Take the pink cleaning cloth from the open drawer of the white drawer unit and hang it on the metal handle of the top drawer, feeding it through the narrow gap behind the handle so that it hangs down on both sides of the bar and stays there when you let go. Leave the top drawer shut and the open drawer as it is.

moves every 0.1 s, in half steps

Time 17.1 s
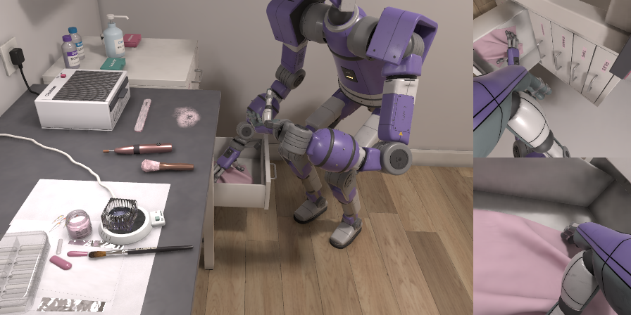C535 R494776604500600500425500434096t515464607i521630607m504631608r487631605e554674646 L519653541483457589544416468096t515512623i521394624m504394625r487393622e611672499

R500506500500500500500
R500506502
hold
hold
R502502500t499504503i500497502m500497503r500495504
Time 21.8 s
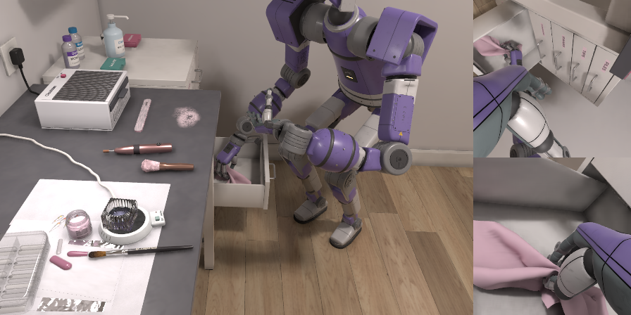C535 R494769604500600500425500434001t517542622i524557624m504557624r488555622e561673647 L519653541483457589544416468096t515512623i521394624m504394625r487393622e611672499

R500404502498492500500i496480491
R500392502496484502500
R502390500496476502500t503531483i496479491m501489495r500499499e504452564
R502390500494468502500e482442574
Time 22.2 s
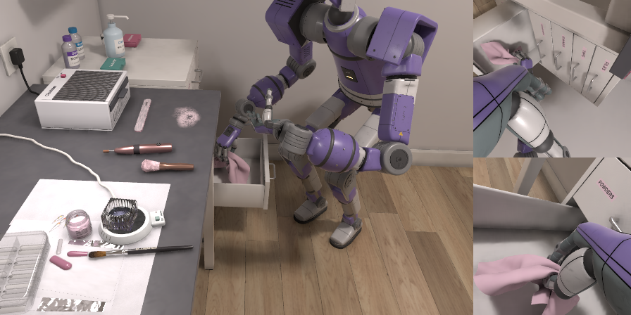C535 R494750605499600499430498428000t517542622i523557625m504557624r488554622e565665657 L519653541483457589544416468096t515512623i521394624m504394625r487393622e611672499

R502390500492464504500r500499500
R504394500492464502500i499478490
R504392500492462502500r500499500
R502392500492462502500e444412566
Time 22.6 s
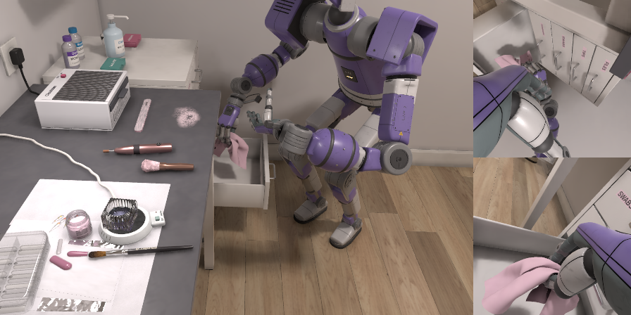C535 R494725605498600493454493412000t518542622i522558625m505556624r488553622e557649673 L519653541483457589544416468096t515512623i521394624m504394625r487393622e611672499

R502394500492462502500e450418550
R504394498492462502500e460426538
R504390498492462502500e468432530
R502392500492464502500e478446520
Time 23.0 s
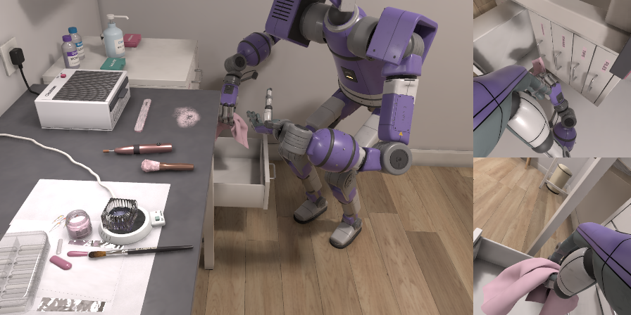C535 R495702604498599488479488403000t518542622i523557625m505556624r488552622e549634682 L519653541483457589544416468096t515512623i521394624m504394625r487393622e611672499

R500390502492464502500e484458514
R500390502494466500500
R500390502496468500500
R498388504498470500500
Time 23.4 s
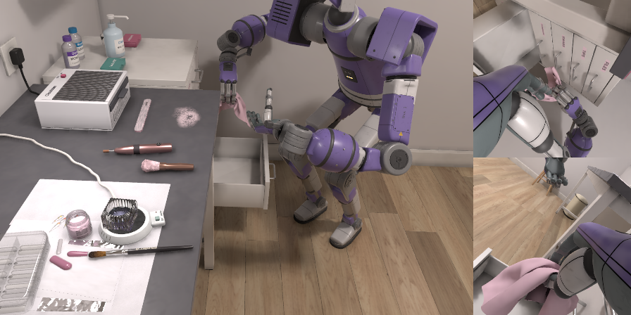C535 R496680605500599484503484401000t518542622i523558625m505556624r488552622e546626684 L519653541483457589544416468096t515512623i521394624m504394625r487393622e611672499

R498388504500472500500
R498388504500474498500
R498390504498474498500e456484498
R496390504498474498500e448482496
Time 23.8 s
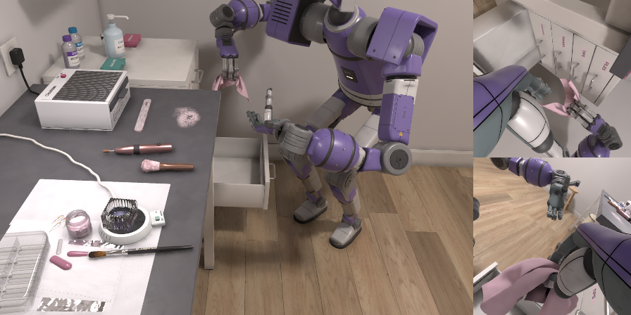C535 R496657606504599484522484404000t518542622i523558625m505556624r488552622e539623685 L519653541483457589544416468096t515512623i521394624m504394625r487393622e611672499

R494388504500474500500e438476492
R490390504500472500500
R484392506498470498500t502531483
R476404508498468498500
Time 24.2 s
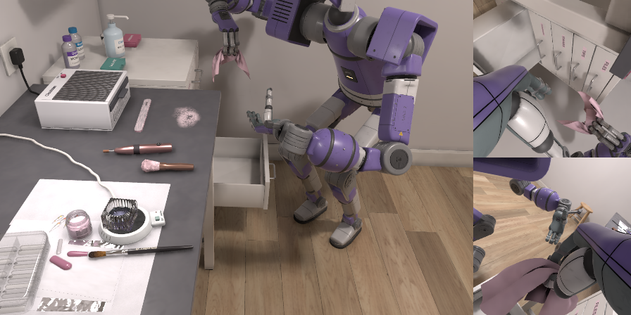C535 R494634607507599485541483410000t519542622i523558625m505556624r488552622e525618682 L519653541483457589544416468096t515512623i521394624m504394625r487393622e611672499

R470422508500468498500
R472446506500474500500m500490496
R478464506500482500500
R486480504500490500500t502531482r500499500
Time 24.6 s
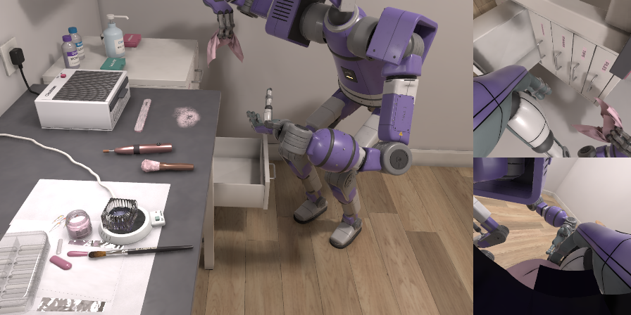C535 R489621608510599486557483420000t519543622i523558625m505556625r488552622e512614677 L519653541483457589544416468096t515512623i521394624m504394625r487393622e611672499

Ri497477489
Rm500490495
hold
hold
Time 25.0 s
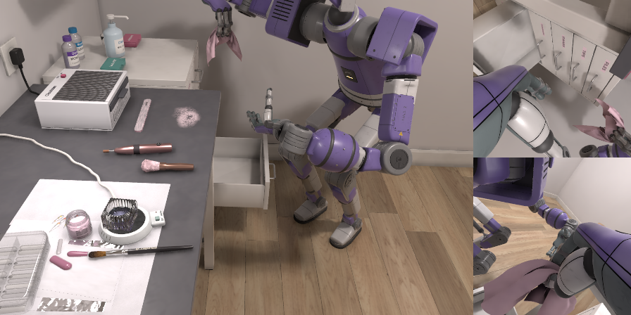C535 R489621609510599487559483421000t517543622i519558625m504555624r488551622e511613677 L519653541483457589544416468096t515512623i521394624m504394625r487393622e611672499

hold
hold
hold
hold
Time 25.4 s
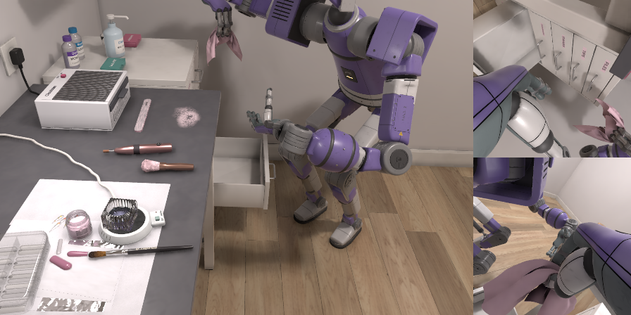C535 R489621609510599487559483421000t517543622i519558625m504555624r488551622e511613677 L519653541483457589544416468096t515512623i521394624m504394625r487393622e611672499

hold
hold
hold
hold
hold
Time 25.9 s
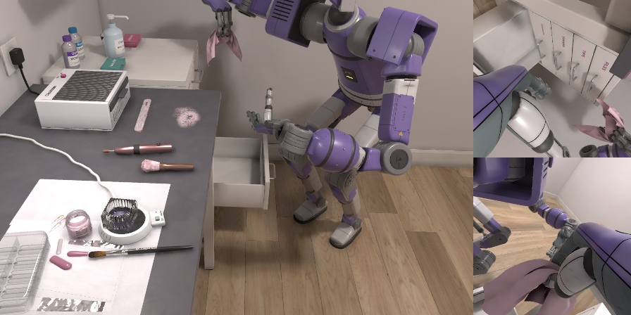C535 R489621609510599487558483421000t517543622i519558625m504555624r488551622e511613677 L519653541483457589544416468096t515512623i521394624m504394625r487393622e611672499

hold
hold
hold
R492504502498500500500
R482508506496502500500
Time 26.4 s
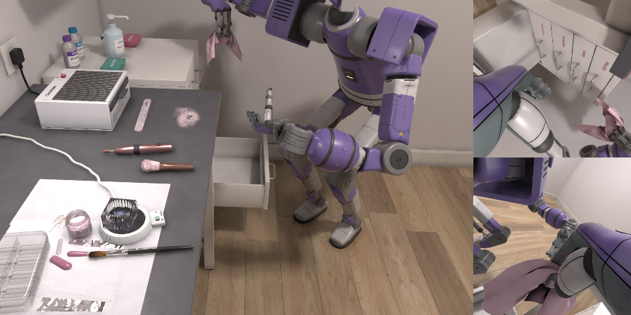C535 R487621609510598486558482421000t517543622i519558625m504555624r488551622e511613677 L519653541483457589544416468096t515512623i521394624m504394625r487393622e611672499

R472514508494504500500
R466516510492506500500e506498504
R464516510490506500500
R464518510490506500500
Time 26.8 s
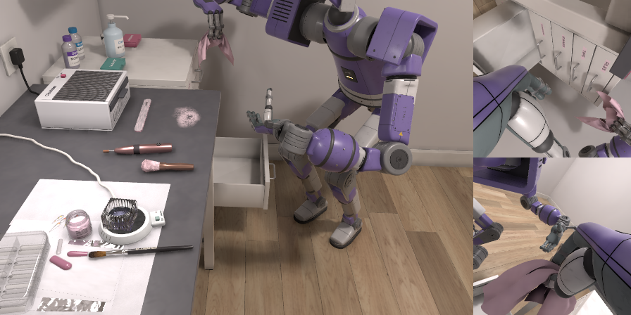C535 R480624611510597479555477420000t517543622i519558625m504555624r488551622e512613677 L519653541483457589544416468096t515512623i521394624m504394625r487393622e611672499

R470526508490506500500
R478532506492504500500
R486538504492502500500
R490542502494500500500
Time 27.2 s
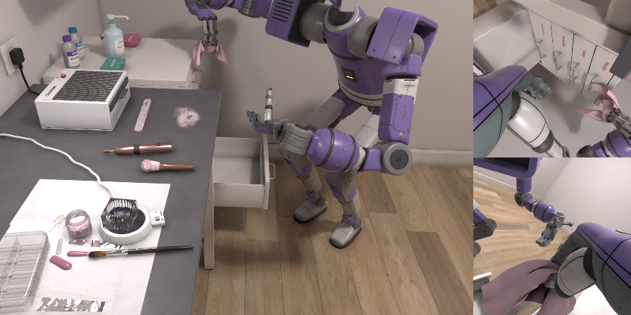C535 R476631611510596473553472420000t517543622i519558625m504555624r488551622e513615678 L519653541483457589544416468096t515512623i521394624m504394625r487393622e611672499

R490540502494500500500
R486540502492500502500
R484538502492500502500
R486538500494500500500e504500502
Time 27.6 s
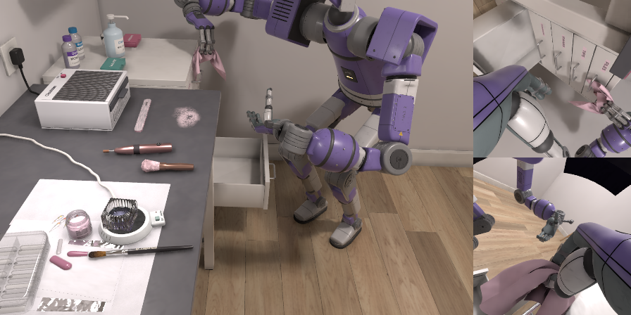C535 R473640612509594468553468422000t517543622i519558625m504555624r488551622e515617678 L519653541483457589544416468096t515512623i521394624m504394625r487393622e611672499

R490538500e502494502
R496534500
R498526500
R500518500
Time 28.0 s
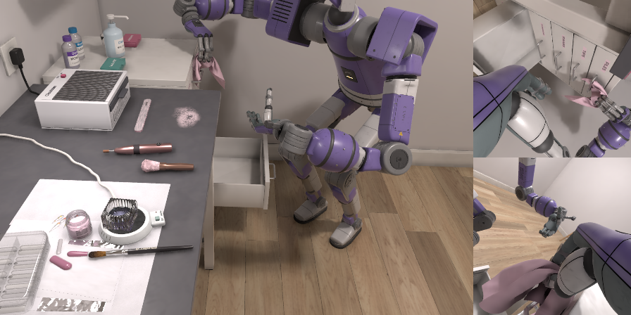C535 R472646612509594467553468422000t517543622i519558625m504555624r488551622e515616678 L519653541483457589544416468096t515512623i521394624m504394625r487393622e611672499

R500510500
hold
R500500500
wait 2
R500498506500504504500
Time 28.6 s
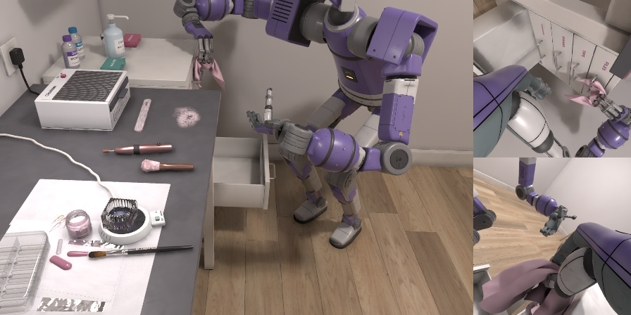C535 R472647612509594467553468422000t517543622i519558625m504555624r488551622e515616678 L519653541483457589544416468096t515512623i521394624m504394625r487393622e611672499

R502500510500510510500
R502506512504516514500
R500512510510518514500
R500520498514516506500
